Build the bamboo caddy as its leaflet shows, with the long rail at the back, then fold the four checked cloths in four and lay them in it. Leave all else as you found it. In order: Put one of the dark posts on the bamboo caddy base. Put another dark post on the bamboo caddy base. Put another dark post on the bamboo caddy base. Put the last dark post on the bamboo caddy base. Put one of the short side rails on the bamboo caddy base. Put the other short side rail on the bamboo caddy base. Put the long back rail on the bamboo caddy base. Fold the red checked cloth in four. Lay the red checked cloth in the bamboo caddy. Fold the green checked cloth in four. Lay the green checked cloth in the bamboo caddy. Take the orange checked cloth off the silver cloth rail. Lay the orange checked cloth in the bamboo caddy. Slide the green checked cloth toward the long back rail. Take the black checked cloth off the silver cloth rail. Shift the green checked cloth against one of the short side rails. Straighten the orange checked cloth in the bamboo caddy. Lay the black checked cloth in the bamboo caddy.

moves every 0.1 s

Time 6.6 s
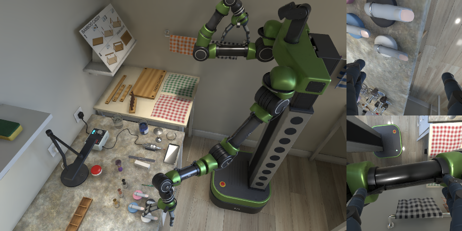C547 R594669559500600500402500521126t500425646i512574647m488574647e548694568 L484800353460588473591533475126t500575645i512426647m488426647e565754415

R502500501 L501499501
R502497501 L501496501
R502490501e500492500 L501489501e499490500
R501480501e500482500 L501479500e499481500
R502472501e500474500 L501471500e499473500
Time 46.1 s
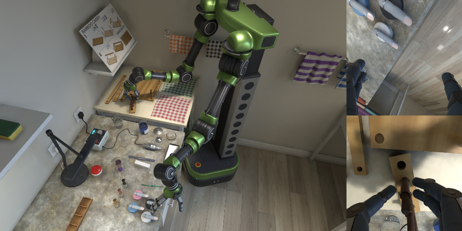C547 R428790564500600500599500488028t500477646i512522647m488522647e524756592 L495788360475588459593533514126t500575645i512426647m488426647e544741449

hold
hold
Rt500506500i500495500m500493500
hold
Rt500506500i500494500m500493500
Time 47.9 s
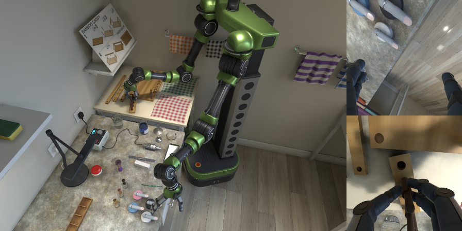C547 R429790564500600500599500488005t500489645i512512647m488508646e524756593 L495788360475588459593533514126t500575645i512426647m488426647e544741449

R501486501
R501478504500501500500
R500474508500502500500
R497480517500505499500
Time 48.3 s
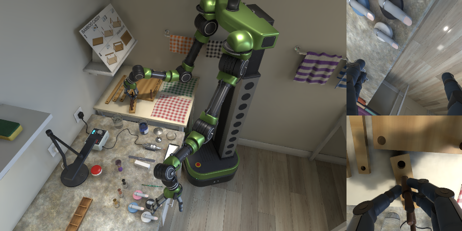C547 R429786564500600500599500488004t500489645i512512647m488508646e523756592 L495788360475588459593533514126t500575645i512426647m488426647e544741449

R493488525500508498500t500511496i500489496
R490496531500510498500m500492497
R488501535500512498500
R488503536500512498500t500511495
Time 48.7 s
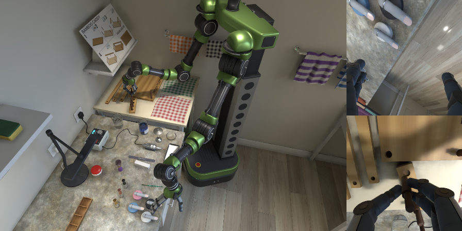C547 R426782573502600500598498478004t500489645i512512647m488508646e520755594 L495788360475588459593533514126t500575645i512426647m488426647e544741449

R488503536500511498500i500488495
R489503533500509498500
R490503530500507499500
R492503525
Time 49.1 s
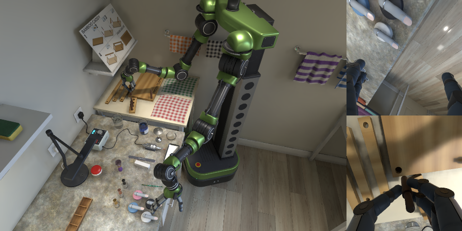C547 R423783582504600500595496469004t500490645i512512647m488508646e517754596 L495788360475588459593533514126t500575645i512426647m488426647e544741449

R494503520
R496502513500501500500
hold
hold
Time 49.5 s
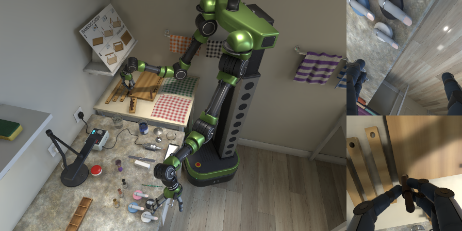C547 R420784588504600499594496466004t500490645i512512647m488508646e516753598 L495788360475588459593533514126t500575645i512426647m488426647e544741449

hold
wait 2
R502500500
R503501500
R503502500
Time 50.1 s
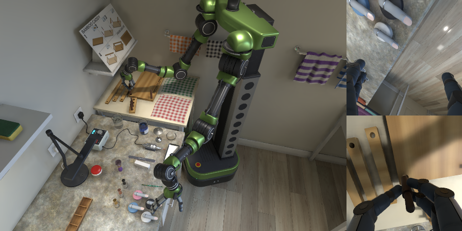C547 R421785588504600500594496466004t500490645i512512647m488508646e516754598 L495788360475588459593533514126t500575645i512426647m488426647e544741449

R503503501
R502504501
R502505501
R501506501
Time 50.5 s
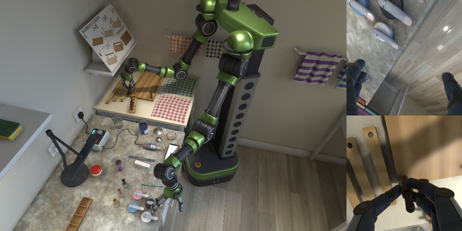C547 R421786588504600500594496466004t500490645i512512647m488508646e517754598 L495788360475588459593533514126t500575645i512426647m488426647e544741449

R501506501
R501506501
R501506501
R501505501
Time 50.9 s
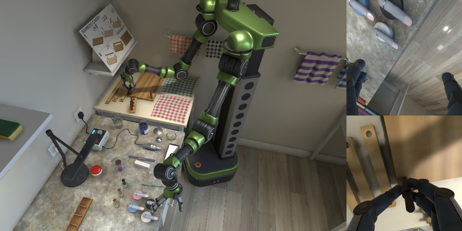C547 R421788587505600500594496466004t500490645i512512647m488508646e517754598 L495788360475588459593533514126t500575645i512426647m488426647e544741449

R501504501
R500503501i500487494
R500503501
R500503501
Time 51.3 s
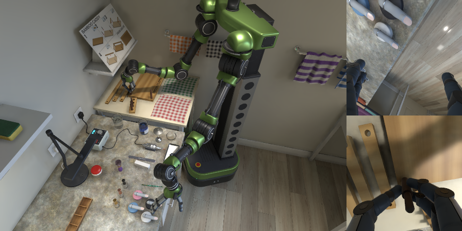C547 R421789587505600499594496466004t500489645i512512646m488508646e518754598 L495788360475588459593533514126t500575645i512426647m488426647e544741449

R501503501
R501503501
hold
hold
hold
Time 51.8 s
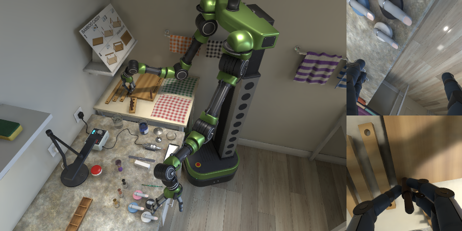C547 R421790587504600499594496466004t500489645i512512646m488508646e518754598 L495788360475588459593533514126t500575645i512426647m488426647e544741449

R501502501
R501501500
R500501499
R500501498
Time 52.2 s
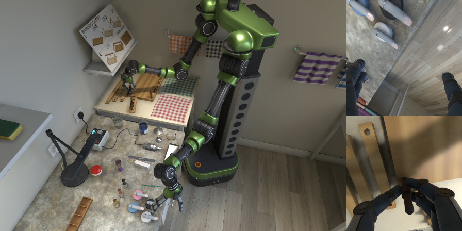C547 R421790587504600499594496466004t500489645i512512646m488508646e518754598 L495788360475588459593533514126t500575645i512426647m488426647e544741449

R500501498
R501501498
hold
R501502499
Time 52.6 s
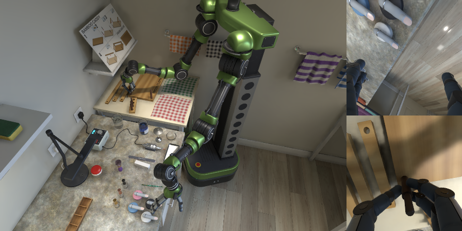C547 R421790586504600500594496466004t500489645i512512646m488508646e517754597 L495788360475588459593533514126t500575645i512426647m488426647e544741449

hold
hold
R501501500
R500500499
hold
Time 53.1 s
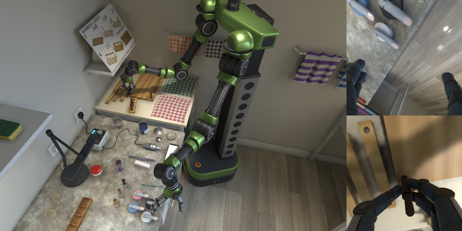C547 R421790586504600500594496466004t500489645i512512646m488508646e517754597 L495788360475588459593533514126t500575645i512426647m488426647e544741449

R500500498
R500500497
hold
hold
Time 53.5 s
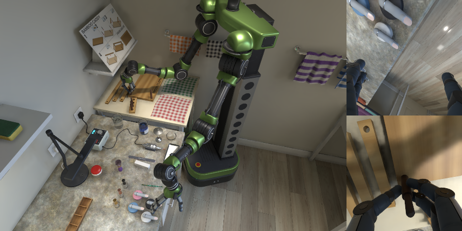C547 R421790586505600500594496466004t500489645i512512646m488508646e517754597 L495788360475588459593533514126t500575645i512426647m488426647e544741449

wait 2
Rt500506498i500494498m500496498
R501500499t500499500i500499500m500500501
R501500500t500498500i500501500m500502500
R501500501t500500499m500501500
R501500502t500500499i500501500m500502500
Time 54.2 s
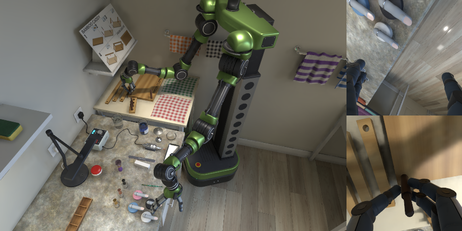C547 R421790586505600500594496466008t500487645i512514646m488509647e517754597 L495788360475588459593533514126t500575645i512426647m488426647e544741449

Rt500498500i500502500m500503500
Rt500489501i500510500m500513500
R501499502t500489501i500512500
Rt500493500i500507500
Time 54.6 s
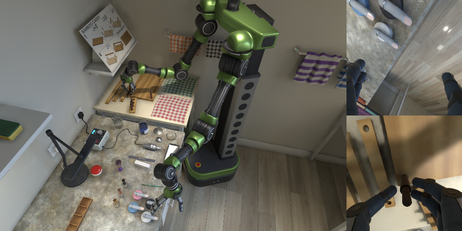C547 R421790586504600499594496466027t500477646i512524647m488519647e517754597 L495788360475588459593533514126t500575645i512426647m488426647e544741449

Ri500501500
Ri500497500
hold
hold
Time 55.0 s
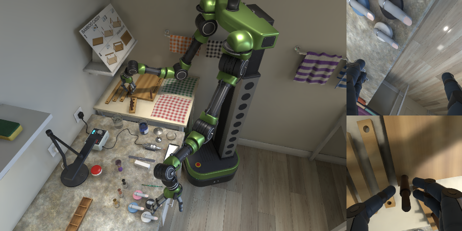C547 R421790586504600500594496466029t500477645i512522647m488522647e517754597 L495788360475588459593533514126t500575645i512426647m488426647e544741449

hold
hold
hold
hold
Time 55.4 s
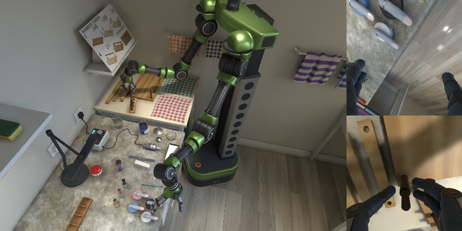C547 R421790586504600500594496466028t500477645i512522647m488522647e517754597 L495788360475588459593533514126t500575645i512426647m488426647e544741449

hold
hold
hold
hold
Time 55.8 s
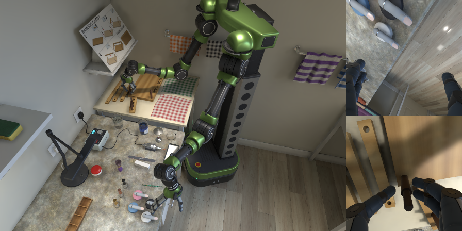C547 R421790586504600500594496466028t500477645i512522647m488522647e517754597 L495788360475588459593533514126t500575645i512426647m488426647e544741449

hold
hold
hold
hold
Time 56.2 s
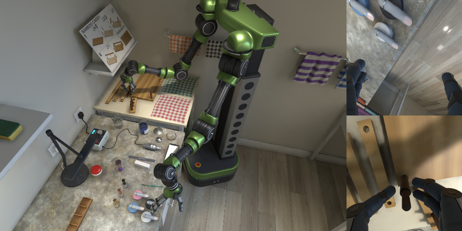C547 R421790586504600500594496466028t500477645i512522647m488522647e517754597 L495788360475588459593533514126t500575645i512426647m488426647e544741449

hold
hold
hold
R499500495t500499500i500501500m500501500
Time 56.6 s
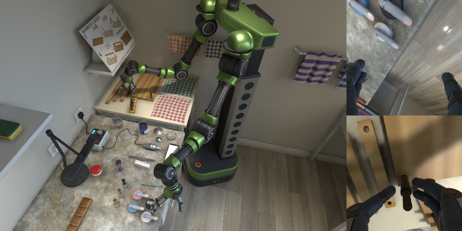C547 R421790586504600500594496466028t500477645i512522647m488522647e517754597 L495788360475588459593533514126t500575645i512426647m488426647e544741449

R496500488t500497500i500503500m500503500
R494500478500499501500
R494499470500498502500i500503500
R502499467501494507500
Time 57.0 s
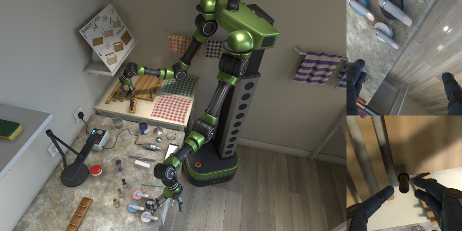C547 R419790579504600500594497467034t500474645i512525647m488525647e516753595 L495788360475588459593533514126t500575645i512426647m488426647e544741449

R512499467502491512500t500499500m500501500
R521500470503488516500m500501500
R526500471503486517500
R525500470503487517500
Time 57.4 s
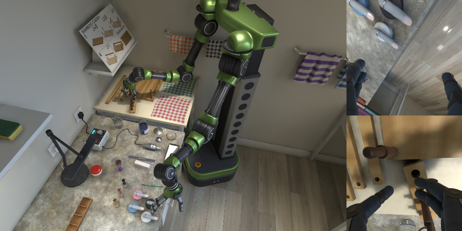C547 R424790569488599503597513479036t500473645i512525647m488525647e525757594 L495788360475588459593533514126t500575645i512426647m488426647e544741449

R522500469502488515500m500499500
R515500469501492510500t500504499i500497499m500497499
R509500470501495506500t500503500i500497500m500498500
R504499475t500503500i500498500m500498500
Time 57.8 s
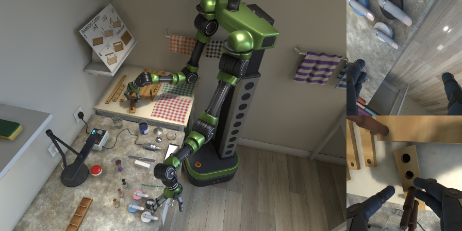C547 R428790561477597503596523488031t500475645i512524646m488524646e534760594 L495788360475588459593533514126t500575645i512426647m488426647e544741449

R502499480t500500501
R501499487
hold
hold
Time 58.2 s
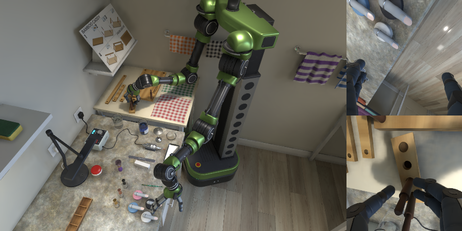C547 R428790555476597503596524489031t500475646i512523646m488523647e533759592 L495788360475588459593533514126t500575645i512426647m488426647e544741449

Rt500505500i500496500m500496500
Rt500506499m500495500
Rt500506499i500496500m500495500
Rt500506500i500496500m500495500
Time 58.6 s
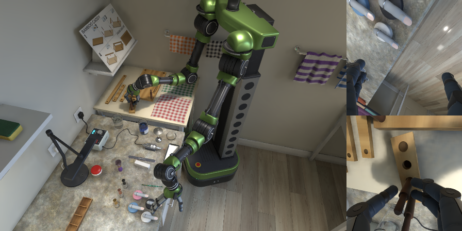C547 R428790555476597503596524489022t500481645i512520646m488518647e533759592 L495788360475588459593533514126t500575645i512426647m488426647e544741449

Ri500496500m500495500
Rt500504500i500496500m500495500
Rt500505500i500496500m500495500
Rt500505500i500496500m500495500
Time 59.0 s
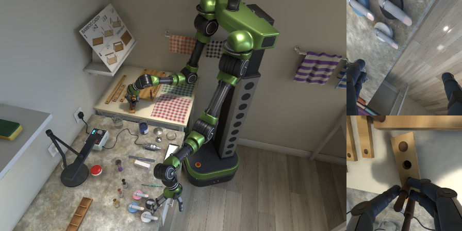C547 R428790555476597503596524489010t500487646i512515647m488512647e533759592 L495788360475588459593533514126t500575645i512426647m488426647e544741449

Rt500505500i500495500m500495500
Rt500502499i500498499m500498499
Rt500506497i500496498m500496498
Rt500510495i500493497m500494497
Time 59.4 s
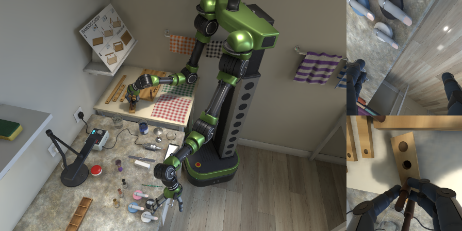C547 R428790555476597503596524489007t500489645i512514646m488510646e533759592 L495788360475588459593533514126t500575645i512426647m488426647e544741449

Rt500510495i500492497m500493497
Ri500491496
Rt500508497i500490497
Ri500490496
hold
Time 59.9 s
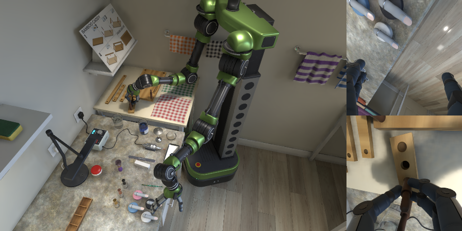C547 R428790555476597503596524489005t500490644i512514646m488509646e533759592 L495788360475588459593533514126t500575645i512426647m488426647e544741449

hold
R503489502
R505478503
R509467510500503499500
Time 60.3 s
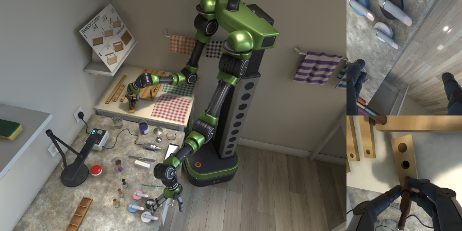C547 R429786555476597503596524489005t500490644i512514646m488509646e533759592 L495788360475588459593533514126t500575645i512426647m488426647e544741449

R513462520500506497500
R517466534501512494500
R520474546502516492500
R521482554502519491500
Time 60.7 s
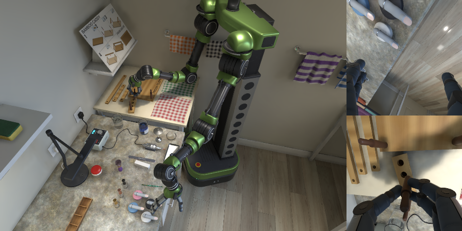C547 R434777565482598506595519477005t500490644i512514646m488509646e532759593 L495788360475588459593533514126t500575645i512426647m488426647e544741449

R521488559502520492500
R519491561502521493500
R516495562502521494500
R512498563501520496500
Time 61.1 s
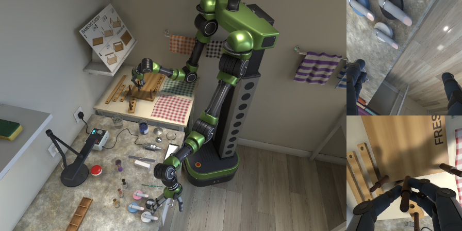C547 R440774584491599511589513457005t500490644i512514646m488509646e533760596 L495788360475588459593533514126t500575645i512426647m488426647e544741449

R509501564501520497500
R507503564501519499500
R506504564501519499500
R505505565501519500500
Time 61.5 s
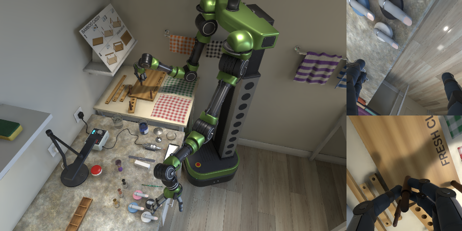C547 R442775603495599513579511440005t500490644i512514646m488509646e534760600 L495788360475588459593533514126t500575645i512426647m488426647e544741449

R505505565501519501500
R504506565501518501500
R504506564501518501500
R504506564501518500500
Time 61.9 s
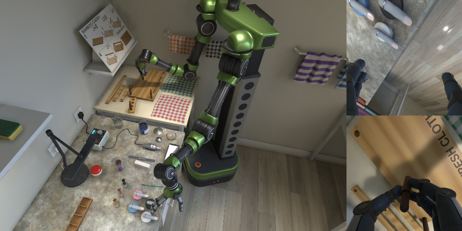C547 R443777621497599514567512427005t500490644i512514646m488509646e535760604 L495788360475588459593533514126t500575645i512426647m488426647e544741449

R504506564501519500500
R504506565501519501500
R504506565501519501500
R503508565501517501500i500489496m500495498
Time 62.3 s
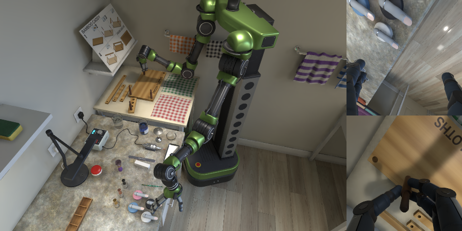C547 R444779643500599515549513414005t500490644i512514646m488509646e532760608 L495788360475588459593533514126t500575645i512426647m488426647e544741449

R501509563501515501500
R498511559501512500500
R497512552501509500500
R496511542500506500500
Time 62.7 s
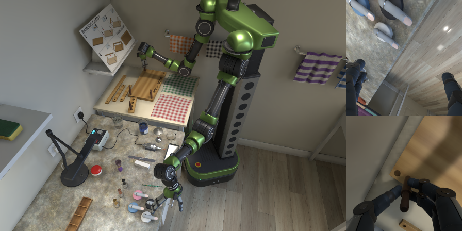C547 R443782659501599515538513409005t500490644i512514646m488509646e528758613 L495788360475588459593533514126t500575645i512426647m488426647e544741449

R496510533500504501500
R497506521
hold
hold
